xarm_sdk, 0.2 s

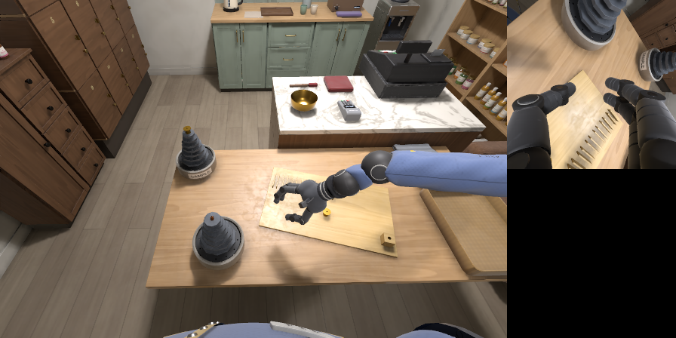R 575 -121 979, 17 59 -79, 75 44 49, 50, tips 0 -39 177, 15 33 178, -15 33 178. Base. Head 0 50. Camera 133 -8 1727, 64 0 -77, 0 -100 0
arm.set_servo_cartesian([575.1, -120.9, 978.6, 148.5, -21.6, 133.2])
arm.set_gripper_position(279)
arm.move_thumb(0.0, -39.4, 177.1)
arm.move_index(15.2, 33.0, 178.1)
arm.move_middle(-15.2, 33.0, 178.1)
base.move(0.0, 0.0, 0.0)
head.move(0.1, 49.9)

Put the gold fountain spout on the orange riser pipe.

arm.set_servo_cartesian([587.0, -158.1, 962.4, 153.7, -14.6, 137.1])
arm.set_gripper_position(247)
arm.move_thumb(0.0, -35.4, 177.1)
arm.move_index(15.2, 32.0, 178.1)
arm.move_middle(-15.2, 32.0, 178.1)
